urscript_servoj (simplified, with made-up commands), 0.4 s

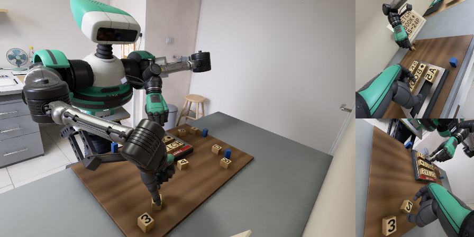R joints 105 20 -86 34 123 -102 -126, 637 -158 53, 22 15 -96, -76 65 -7, 23, tips 15 20 124, 15 73 126, 6 43 74, -10 40 66, -22 39 59. L joints 122 42 -97 135 66 -70 70, 414 5 78, 7 1 -100, -87 50 -5, 22, tips 15 -21 124, 15 -73 125, 6 -44 72, -10 -40 64, -21 -39 56. Torso joints 169. Base. Camera 910 -423 429, -60 68 -41, 71 69 10
right: servoj([1.8280, 0.3470, -1.5050, 0.5847, 2.1381, -1.7811, -2.2024])
right: rq_move(194)
right: set_thumb([0.015, 0.020, 0.124])
right: set_index([0.015, 0.073, 0.126])
right: set_middle([0.006, 0.043, 0.074])
right: set_ring([-0.010, 0.040, 0.066])
right: set_little([-0.022, 0.039, 0.059])
left: servoj([2.1282, 0.7383, -1.6903, 2.3636, 1.1490, -1.2151, 1.2239])
left: rq_move(195)
left: set_thumb([0.015, -0.021, 0.124])
left: set_index([0.015, -0.073, 0.125])
left: set_middle([0.006, -0.044, 0.072])
left: set_ring([-0.010, -0.040, 0.064])
left: set_little([-0.021, -0.039, 0.056])
set_torso([0.169])
set_base([0.000, 0.000, 0.0000])

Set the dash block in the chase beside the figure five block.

right: servoj([1.8261, 0.3443, -1.5056, 0.5784, 2.1375, -1.7819, -2.2063])
right: set_little([-0.021, 0.039, 0.059])
left: servoj([2.0447, 1.0551, -1.6574, 2.2637, 1.6751, -0.9326, 0.0177])
left: set_index([0.015, -0.072, 0.125])
left: set_middle([0.006, -0.044, 0.074])
left: set_ring([-0.010, -0.040, 0.066])
left: set_little([-0.022, -0.039, 0.058])
set_base([0.000, 0.000, -0.0001])
